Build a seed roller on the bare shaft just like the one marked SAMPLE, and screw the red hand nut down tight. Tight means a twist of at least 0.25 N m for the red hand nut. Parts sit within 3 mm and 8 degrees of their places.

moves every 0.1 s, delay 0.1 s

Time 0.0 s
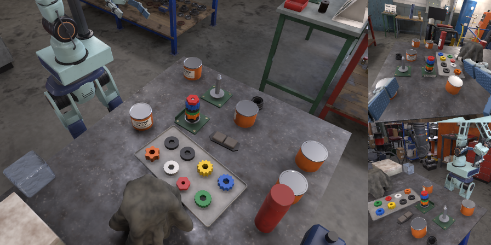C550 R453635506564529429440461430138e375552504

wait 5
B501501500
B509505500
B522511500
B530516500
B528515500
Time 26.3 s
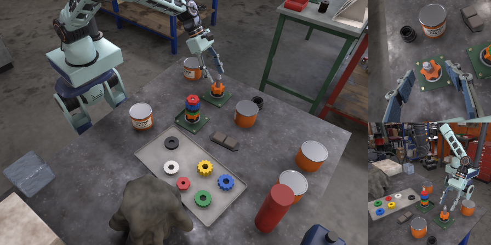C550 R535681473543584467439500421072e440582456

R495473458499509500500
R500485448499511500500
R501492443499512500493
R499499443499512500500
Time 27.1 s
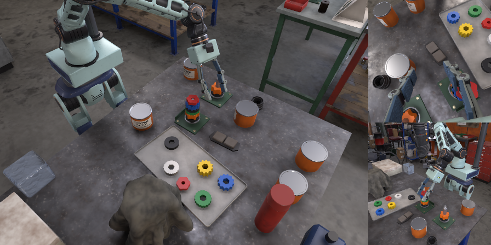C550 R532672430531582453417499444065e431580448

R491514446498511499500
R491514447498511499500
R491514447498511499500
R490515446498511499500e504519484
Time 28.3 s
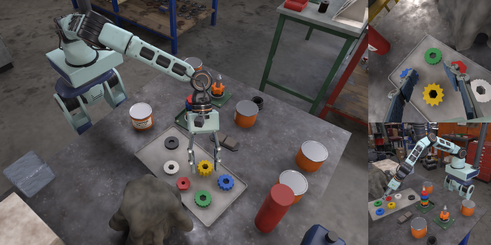C550 R521690363506579439401499489065e437607431

R496507472498506500500
R498503486
hold
hold
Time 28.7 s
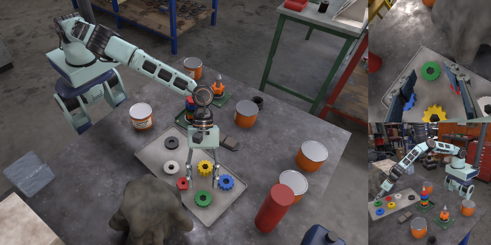C550 R519694350501578437400499498065e441616430

hold
hold
R502510493497500499503
R503519486494500499500
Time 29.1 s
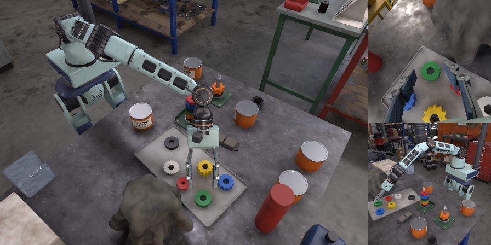C550 R519694350501577437400500498065e441616430

R503525487495500500500
R502522493497500500500
R500520497
R500518500
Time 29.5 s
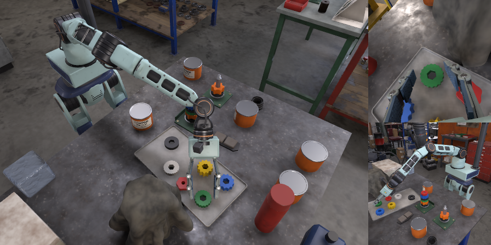C550 R520704346501573432400500498068e444623430

R500512500
hold
hold
R500499500500500500479
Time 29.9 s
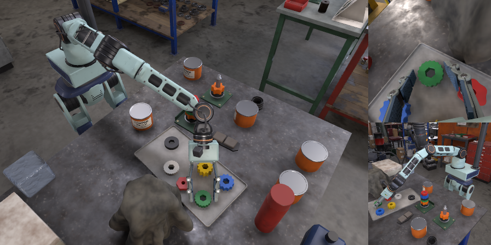C550 R520708346501573432400500498068e445626430

R500500500
hold
hold
hold
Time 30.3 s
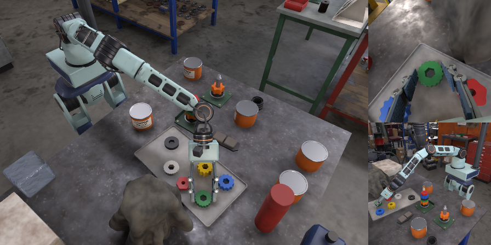C550 R520708346501573432400500498057e445626430

hold
hold
hold
R500485501
R500470504500499500500e492480499
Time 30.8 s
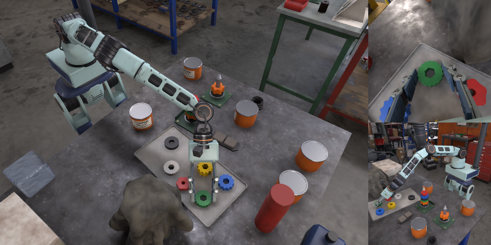C550 R520708346501573432400500498056e445626430

R502463517500496500500e487467500
R504470531500493500500e486460503
R507477543500492500500e487460507
R508484550500490501500e488464509
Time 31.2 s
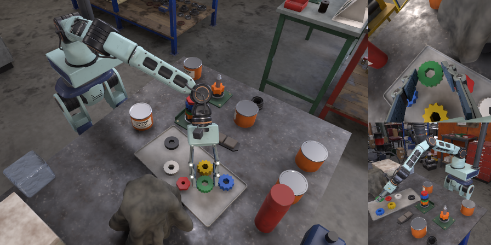C550 R521694355507573432400501490056e440613430

R508488551500490501500
R509488552501489500500
R508488553501489500500
R508489552501490501500e494477513
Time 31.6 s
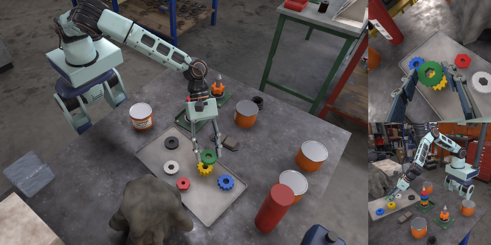C550 R525688377518572433403500475056e436598435

R509489553501490501500e495480513
R508489552501490501500e495481514
R508488553500489500500e495481515
R508488552500489500500e496483515
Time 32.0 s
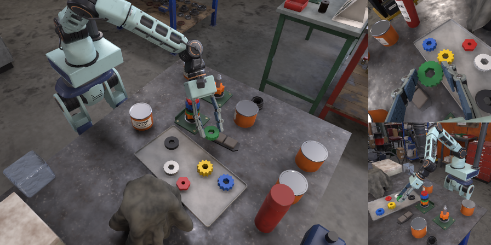C550 R528683400527573437408500460056e433588441

R509488553500489500500e497484515
R508488551501490500500
R508489552501490501500
R508490553501489501500
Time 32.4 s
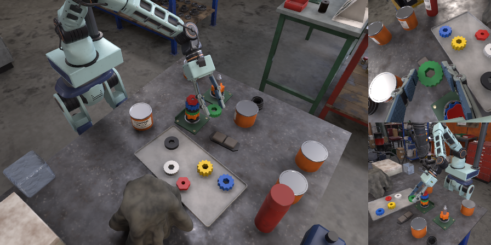C550 R531678422537573442416500446056e431581448

R509492553500489500500
R508493553500489500500e503493512
R508495552500489500500e504496510
R508497552500489500500e506497512
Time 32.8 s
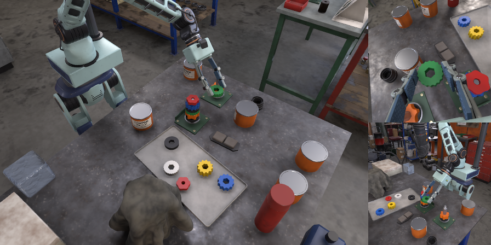C550 R534674445546573449426500433056e432576455

R508499552500490500500e507498512
R507499549501491500500e508499511
R505500538501492500500
R504500526500494500500
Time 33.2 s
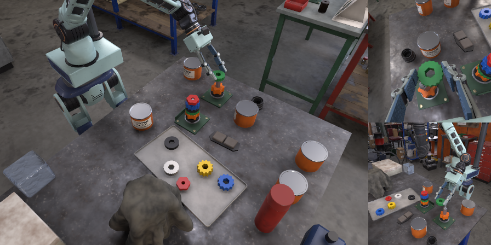C550 R537674467553573457436500423056e435575460

R503500514
R501500508500498500500
hold
hold
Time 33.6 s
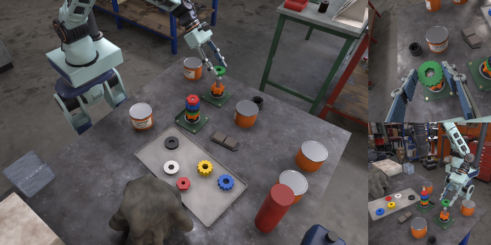C550 R538674473555573459440500420056e437575462

R501500500
hold
hold
R502504499500501500500
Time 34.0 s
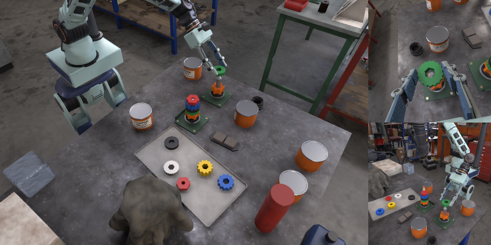C550 R538674473555573459440500420056e437575462

R504510498
R504514498
R502516499
R500517500
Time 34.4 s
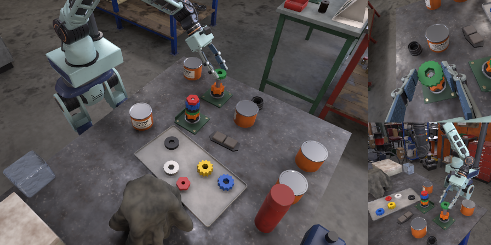C550 R539678472554573458440500420056e439577461

R499518500e509511495
R500522500
R501528500501500500500
R501524500
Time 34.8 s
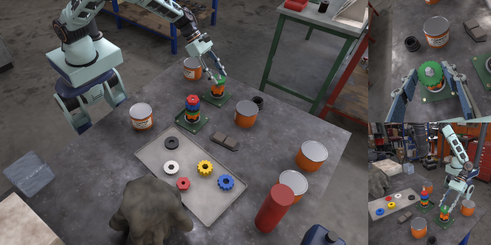C550 R539687472554573459439500420056e444582460

R501517500
R501508500
R501503500
hold
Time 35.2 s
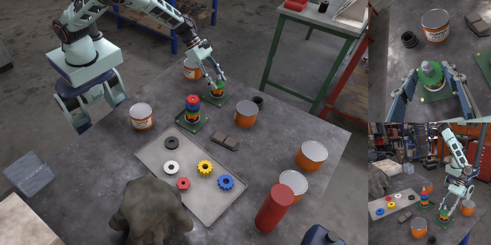C550 R539693472555573459439500420056e447586459

hold
R501500500500500500500
hold
hold
hold
R500500500
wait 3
R500500500500500500515
hold
hold
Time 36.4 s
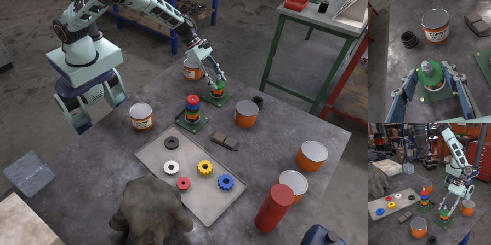C550 R539693472555573459439500420056e447586459

hold
R499497501
R495486504
R490473507500500501500
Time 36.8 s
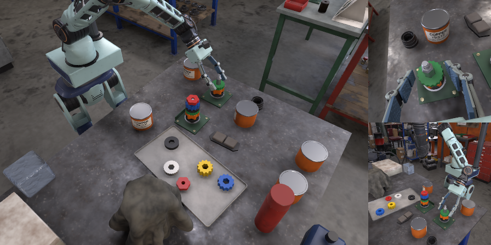C550 R539692472555573459439500420072e447585460

R486459506
R485454500e467470506
R486459483501500501500e463475499
R487467465502501502500e462479494
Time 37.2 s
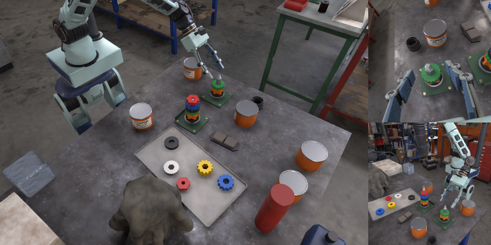C550 R534677474554573459440500420072e436574463

R483480455502501502500e463483492
R477488453501500502500e463486493
R471494454501500502500
R469497457501501502500
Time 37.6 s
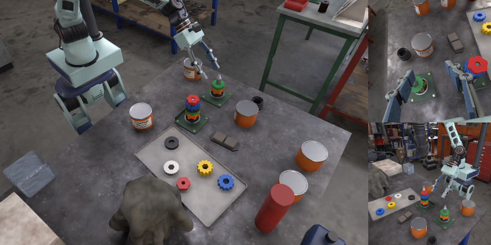C550 R528667459552575460439500421072e419566460

R467500457501501503500
R466500457502500503500e469492499
R466500457e470494498
R466502457501501502500e472497497
